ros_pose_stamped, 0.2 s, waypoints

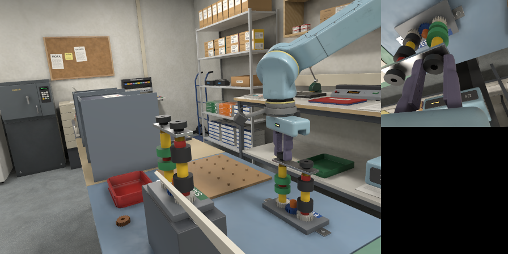R 552 -97 144, 1 0 -100, -22 -98 -1, 25. Camera 981 324 344, -42 -88 -22, -89 45 -8
pose: {position: {x: 0.5521, y: -0.0970, z: 0.1439}, orientation: {x: -0.994, y: 0.111, z: -0.005, w: 0.002}}
gripper: {position: 0.0246}

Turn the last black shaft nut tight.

pose: {position: {x: 0.5511, y: -0.0974, z: 0.1419}, orientation: {x: -0.993, y: 0.114, z: -0.004, w: 0.003}}
gripper: {position: 0.0171}
